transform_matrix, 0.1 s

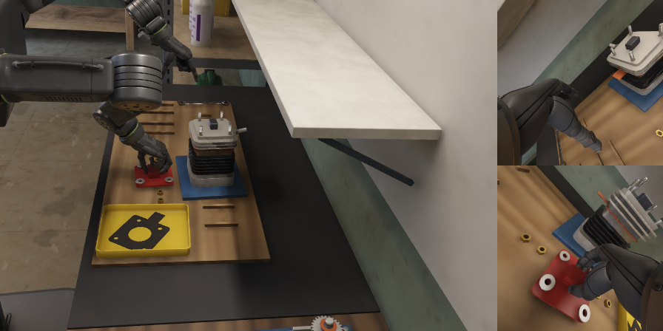R 422 1 40, 0 0 -100, 100 -1 0, 25, tips 12 21 104, 20 57 105, 6 58 105, -8 34 53, -17 33 47. L 505 186 224, 0 0 -100, -99 14 0, 61, tips 12 11 103, 13 -89 104, 5 -37 63, -8 -34 55, -18 -33 50. Base. Camera 370 -1063 751, 24 81 -54, 97 -22 10
right matrix: 0.011 1.000 0.000 0.422 1.000 -0.011 -0.002 0.001 -0.002 0.000 -1.000 0.040; gripper: 0.025; thumb: 0.012 0.021 0.104; index: 0.020 0.057 0.105; middle: 0.006 0.058 0.105; ring: -0.008 0.034 0.053; little: -0.017 0.033 0.047
left matrix: -0.138 -0.990 -0.003 0.505 -0.990 0.138 -0.001 0.186 0.002 0.003 -1.000 0.224; gripper: 0.061; thumb: 0.012 0.011 0.103; index: 0.013 -0.089 0.104; middle: 0.005 -0.037 0.063; ring: -0.008 -0.034 0.055; little: -0.018 -0.033 0.050
base: 0.000 0.000 0.000

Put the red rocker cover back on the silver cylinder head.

right matrix: 0.012 1.000 0.000 0.422 1.000 -0.012 -0.002 0.001 -0.002 0.000 -1.000 0.054; gripper: 0.010; thumb: 0.015 0.043 0.097; index: 0.018 0.045 0.101; middle: 0.005 0.047 0.101; ring: -0.008 0.034 0.051; little: -0.017 0.033 0.045
left matrix: -0.138 -0.990 -0.003 0.504 -0.990 0.138 -0.001 0.186 0.001 0.002 -1.000 0.224; little: -0.017 -0.033 0.049
